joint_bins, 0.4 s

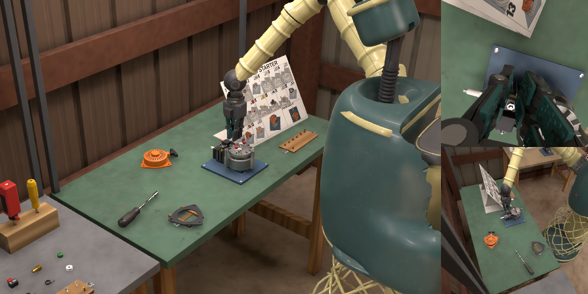R joints 130 22 18 105 -49 -39 129, 735 -243 107, 0 0 -100, -100 3 0, 14. Torso joints 707. Base. Camera -508 1472 1279, 53 -69 -50, -79 -61 0

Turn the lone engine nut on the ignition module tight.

132 129 124 136 126 133 130 32 128 128 128 128
